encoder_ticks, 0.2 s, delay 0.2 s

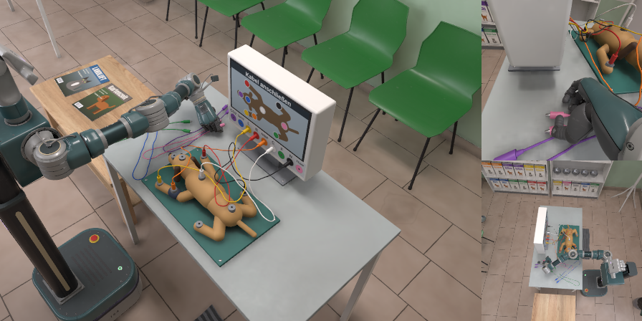R joints 89 8 -115 41 -109 99 -15, 708 -199 9, 39 -25 -89, -53 -85 1, 15, tips 17 26 106, 18 68 108, 6 43 74, -10 40 66, -21 40 59. Torso joints 578. Base. Camera -143 -1164 1209, 48 48 -74, 71 -71 0
3060,2137,740,2516,804,3170,1876,15,17,26,106,18,68,108,6,43,74,-10,40,66,-21,40,59,578,0,0,2048

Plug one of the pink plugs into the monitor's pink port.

3066,2172,738,2571,802,3170,1899,15,17,25,106,18,68,107,6,44,74,-10,40,65,-21,40,59,578,0,0,2048
